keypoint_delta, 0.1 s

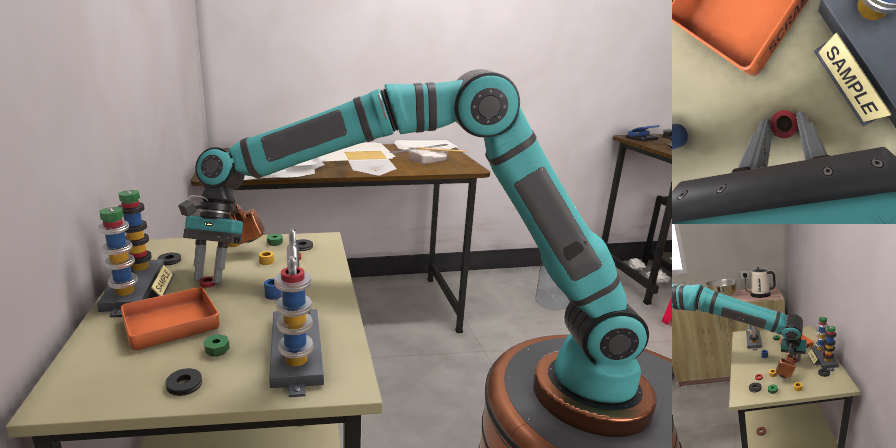R -269 472 951, -11 91 -40, -97 0 26, 32. Camera 489, 0 35 94, 100 1 0

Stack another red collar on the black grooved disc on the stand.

R501491499491499503509499498
